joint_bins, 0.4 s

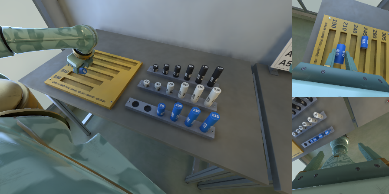R joints 139 29 -93 101 -95 123 -148, 399 -100 355, 0 0 -100, 0 -100 0, 110. L joints 90 95 -93 117 102 -125 -9, 322 588 84, -14 55 -83, 97 25 0, 29. Torso joints 287. Base. Head 38 52. Camera 146 46 465, 49 38 -79, 61 -79 0

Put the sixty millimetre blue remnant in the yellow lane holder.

128 128 128 128 128 128 128 255 114 124 120 114 93 133 125 1 128 128 128 128 128 128
